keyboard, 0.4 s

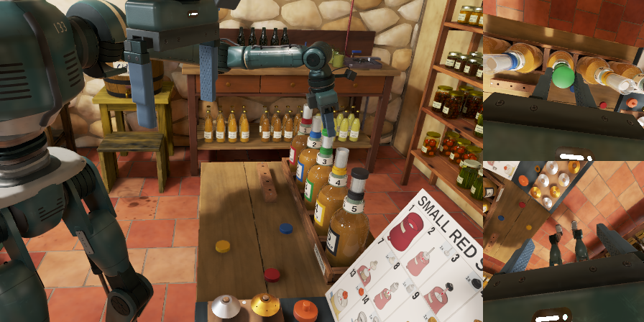R -73 146 446, 0 100 0, -51 0 -86, 110. L 256 377 956, 27 96 1, 4 0 -100, 37. Base. Camera 655, 1 45 89, 100 -3 0

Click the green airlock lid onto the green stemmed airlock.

L> a1 r16 s1 x2
